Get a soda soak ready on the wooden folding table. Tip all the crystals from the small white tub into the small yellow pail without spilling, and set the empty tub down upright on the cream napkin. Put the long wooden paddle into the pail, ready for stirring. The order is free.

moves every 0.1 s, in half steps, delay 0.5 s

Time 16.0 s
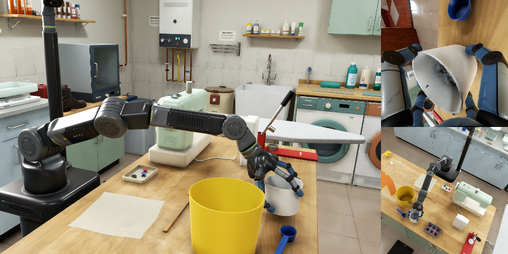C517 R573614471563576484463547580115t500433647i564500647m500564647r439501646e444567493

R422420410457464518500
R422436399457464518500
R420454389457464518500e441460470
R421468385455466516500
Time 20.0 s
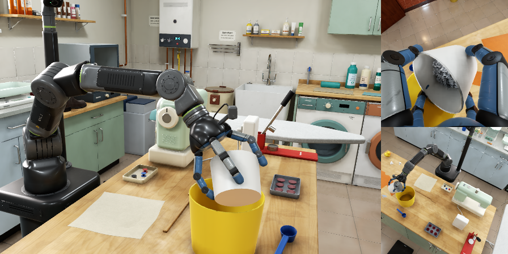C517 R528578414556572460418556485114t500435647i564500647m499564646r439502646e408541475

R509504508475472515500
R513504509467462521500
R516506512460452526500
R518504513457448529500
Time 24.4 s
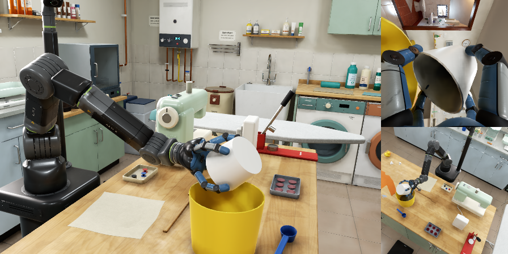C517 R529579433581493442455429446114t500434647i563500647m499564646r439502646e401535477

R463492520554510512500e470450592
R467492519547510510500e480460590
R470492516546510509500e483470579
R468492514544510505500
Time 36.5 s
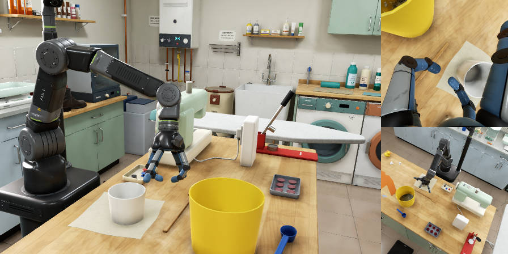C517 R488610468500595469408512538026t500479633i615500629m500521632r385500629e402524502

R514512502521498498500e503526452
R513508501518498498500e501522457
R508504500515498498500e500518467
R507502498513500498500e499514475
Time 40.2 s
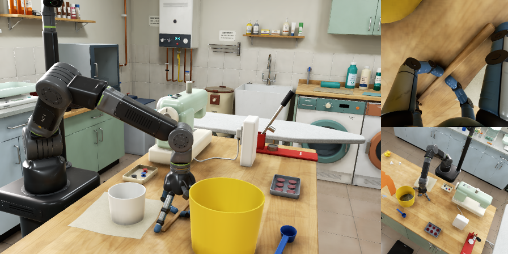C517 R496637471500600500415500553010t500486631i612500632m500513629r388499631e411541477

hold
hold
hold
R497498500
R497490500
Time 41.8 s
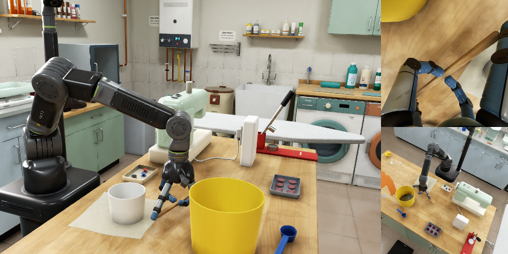C517 R494626472500600500415500553009t500487631i615500629m499512630r385500629e406537478

R503480494494498500500
R507456490489496501500
R513420480477492501500
R518390471467488500500
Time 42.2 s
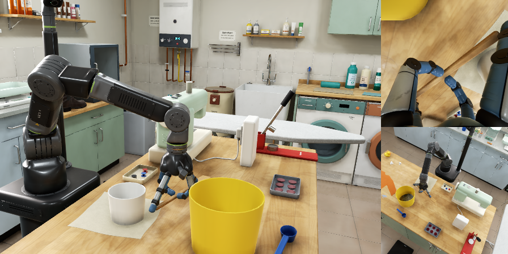C517 R493623473500600500415500553009t500487631i615500629m499512630r385500629e405536478

R524364465459484501500
R526350459455484502500
R529346453452482505500
R530346449449482505500
R534348445448482507500
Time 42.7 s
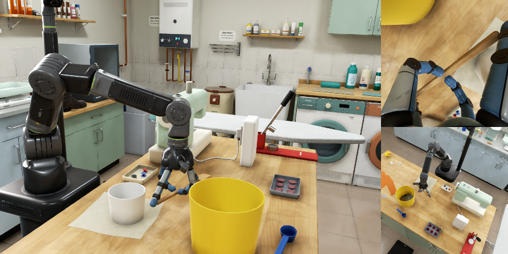C517 R494617471499600494414502551009t500487631i615500629m499512630r385500629e405535481

R537352439445482507500
R545364427442482510500
R551378414440480513500
R560400398434480516500
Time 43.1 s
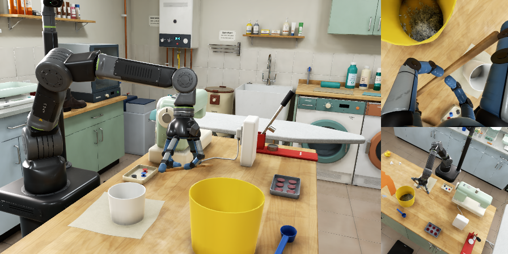C517 R499590462500594467409514539009t500487631i615500629m499512630r385500629e408531490

R566418389432480519500
R570438385432482519500
R567454388436484520500
R556472405447486517500
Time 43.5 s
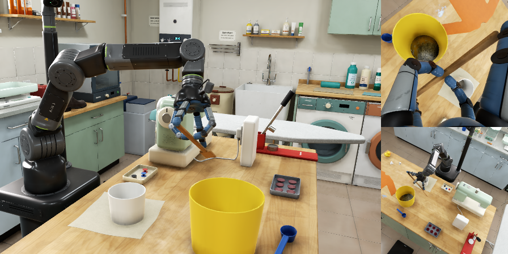C517 R505565451501580440405519524009t500487631i615500629m499512630r385500629e416534494

R543484429460490515500
R528494458475494507500
hold
R504500493
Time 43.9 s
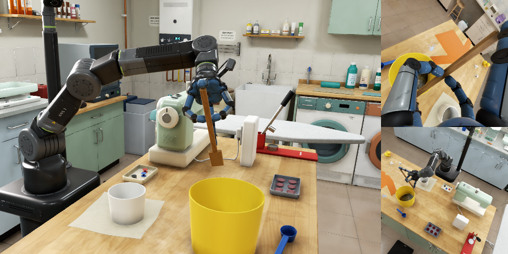C517 R515551432502552415401515507009t500487631i615500629m499512630r385500629e428542496

hold
hold
hold
R500518494503500500500
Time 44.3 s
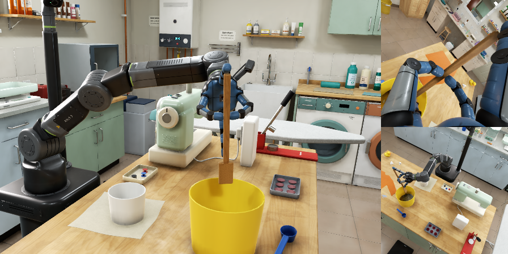C517 R522547421503534406400508500009t500487631i615500629m499512630r385500629e432547495

R498538490508502500500
R496566483514504499500
R496586478520506499500
R493600472523508499500
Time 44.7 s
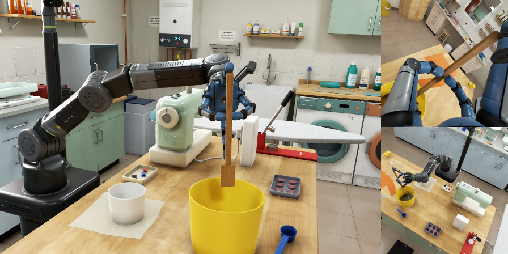C517 R522547420504532405400508499009t500487631i615500629m499512630r385500629e432548495

R493608469524508497500
R492610471524508497500
R493608472524508497500
R493602475521506498500
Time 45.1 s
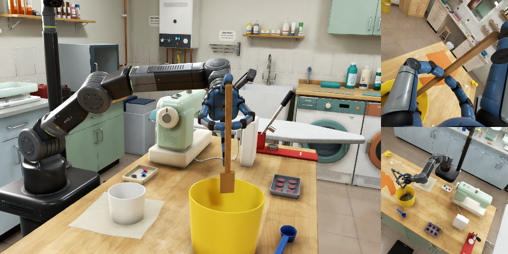C517 R522556418502538407400509501009t500487631i615500629m499512630r385500629e432549493

R495592479517506499500
R495576485511504499500
R498560490
R498546493
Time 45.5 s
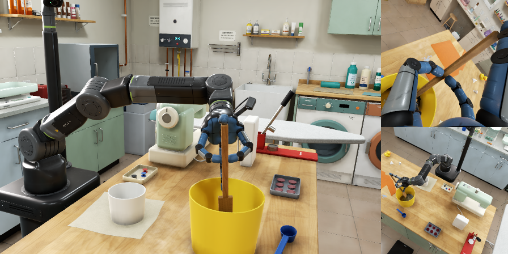C517 R521572413499549413401509506009t500487631i615500629m499512630r385500629e433552489

R500538497
R499524499
hold
R500504500
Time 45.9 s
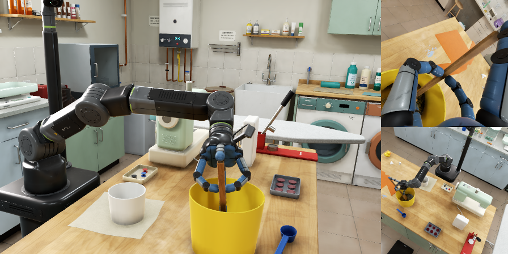C517 R520588410496557418401509511009t500487631i615500629m499512630r385500629e433556484

hold
hold
hold
Ri499500501r501499501
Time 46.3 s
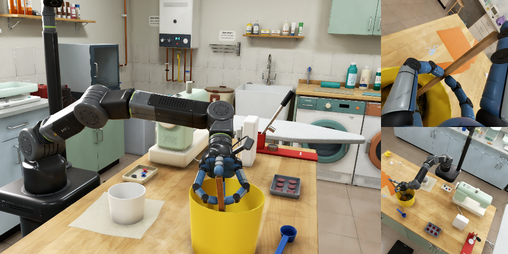C517 R520593410497557418401509511009t500487631i615500629m499512630r385500629e433557483

Rt500506496m500491494r500500501
Rt500499500i500500499m500499500r499500500
R500500497500502500500i500500499m500501500r500501500
R500498500t500498500i501500499m500502500r501500501
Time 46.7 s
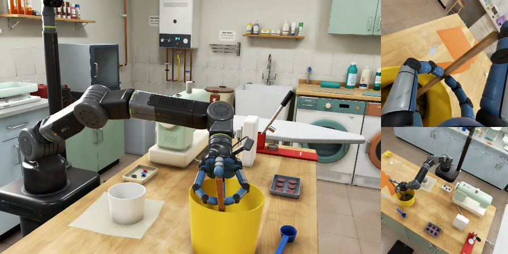C517 R520593410496557418401509511009t500487631i615500629m499512630r385500629e433557483

R500488508500500500500t500498500i501500500m500503500r501500500
R500472521t500497499i500500501m500504500
R499450531t500491500i499500501m500510501
R496430537t500486501m500516502
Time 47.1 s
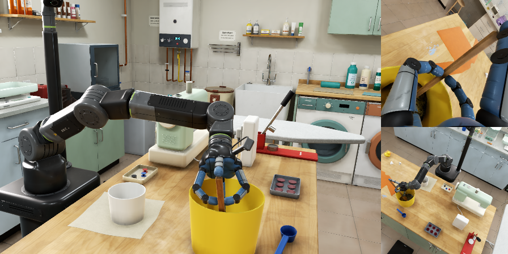C517 R520593410496557418401509511010t500486631i614500630m499512630r385500629e433557483

R492404536t500484506m501519508
R483386533t500483512i502500498m501520514
R471378535t500487512r496500496
R457380542m500509508
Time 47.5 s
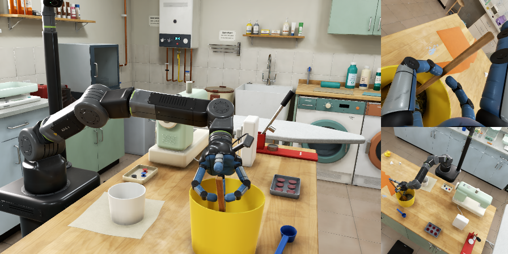C517 R519590412496557418401509511019t500481631i615500629m499517630r389500632e433555485

R439394552m500503503
R426412557t500499501m500501501r496500496
R430438553t500500499
R443460542t500499500
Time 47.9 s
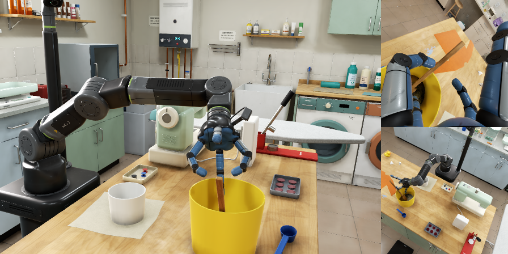C517 R518575417496557418401509511059t500463640i612500632m500538641r390500633e432552488

R466480526i503500497
Rr496500496
R496498504
Ri504500497
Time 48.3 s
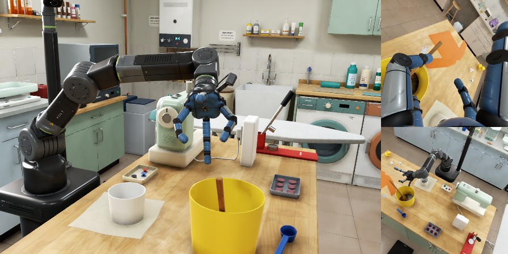C517 R508558426497557418401509510069t500458645i612500631m500543646r390500633e423540491

Rr494500494
Ri502500498
hold
Rr496500496
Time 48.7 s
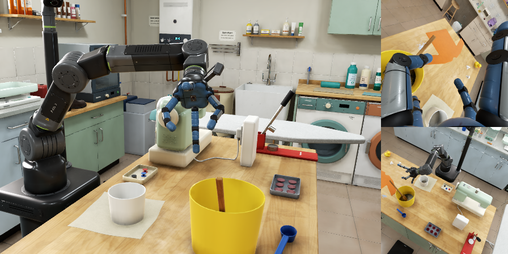C517 R502554430496557418401509511070t500457645i612500631m500543646r390500633e415533494

hold
hold
hold
hold
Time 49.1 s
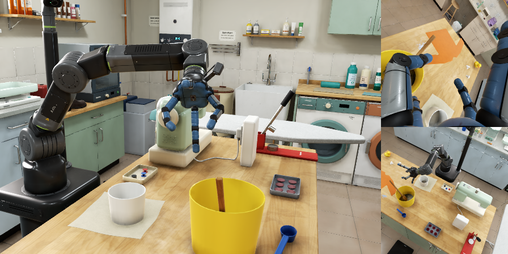C517 R502554430496557418401509511070t500457645i615500629m500543646r389500632e415533494

Rr496500496
hold
hold
hold
Rr496500496
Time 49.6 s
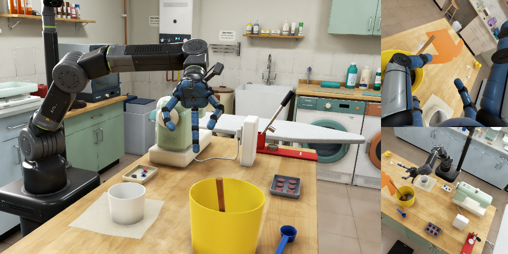C517 R502554430496557418401509511070t500457645i615500629m500543646r390500633e415533494

hold
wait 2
Rr496500496
Rr494500494
hold
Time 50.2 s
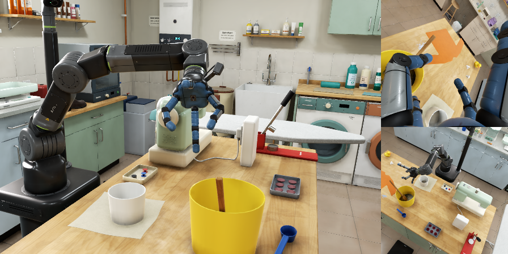C517 R502554430496557418401509511070t500457645i615500629m500543646r390500633e415533494

hold
Rr496500496
hold
hold
hold
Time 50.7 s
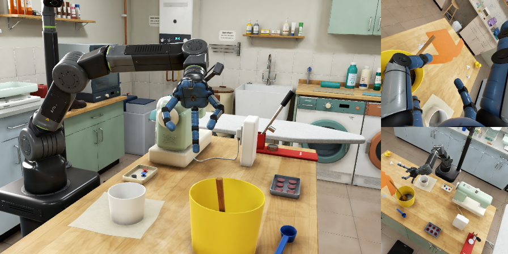C517 R502554430496557418401509511070t500457645i615500629m500543646r389500633e415533494

hold
Rr496500496
hold
hold
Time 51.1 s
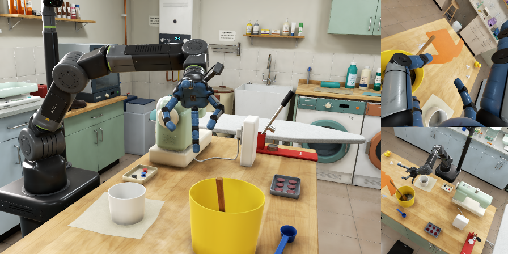C517 R502554430496557418401509511070t500457645i615500629m500543646r389500633e415533494

hold
Rr496500496
hold
hold
hold
Rr496500496
hold
hold
hold
Rr496500496
done
